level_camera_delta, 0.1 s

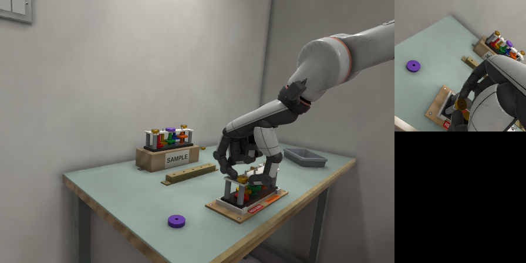R 116 192 505, 1 100 -1, -76 1 65, 15, tips 25 41 154, 25 91 156, 9 63 92, -14 60 81, -31 58 74. Base. Camera 1065, 1 17 99, 100 -7 0

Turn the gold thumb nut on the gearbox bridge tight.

R500500500500500500501t499500500i500502500m500498510r500498508l501497507 B500500500
